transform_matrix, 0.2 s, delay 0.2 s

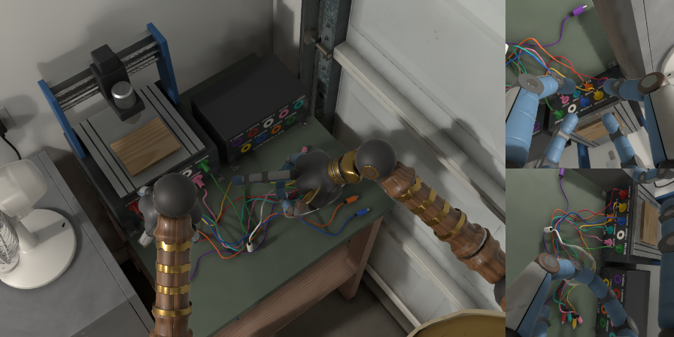R 686 -239 1046, 51 47 -72, 80 -56 21, 0, tips 0 -6 164, 126 0 173, 0 9 164, -116 0 177. L 774 7 1054, 35 0 -94, -24 97 -9, 61, tips 0 41 179, 41 0 179, 0 -40 178, -40 0 178. Base. Camera 157 167 2301, 42 -27 -87, -58 -81 -3
right matrix: 0.304 0.802 0.515 0.686 0.684 -0.559 0.468 -0.239 0.663 0.210 -0.719 1.046; gripper: 0.000; thumb: 0.000 -0.006 0.164; index: 0.126 0.000 0.173; middle: 0.000 0.009 0.164; ring: -0.116 0.000 0.177
left matrix: -0.906 -0.241 0.348 0.774 -0.256 0.967 0.004 0.007 -0.338 -0.086 -0.937 1.054; gripper: 0.061; thumb: 0.000 0.041 0.179; index: 0.041 0.000 0.179; middle: 0.000 -0.040 0.178; ring: -0.040 0.000 0.178
base: 0.000 0.000 0.000

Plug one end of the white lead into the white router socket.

right matrix: 0.279 0.781 0.559 0.686 0.643 -0.585 0.495 -0.238 0.713 0.221 -0.665 1.078; thumb: 0.000 0.003 0.157; index: 0.127 0.000 0.172; middle: 0.000 -0.005 0.154
left matrix: -0.841 -0.482 0.247 0.748 -0.538 0.794 -0.284 -0.039 -0.059 -0.372 -0.927 1.029; ring: -0.041 0.000 0.178
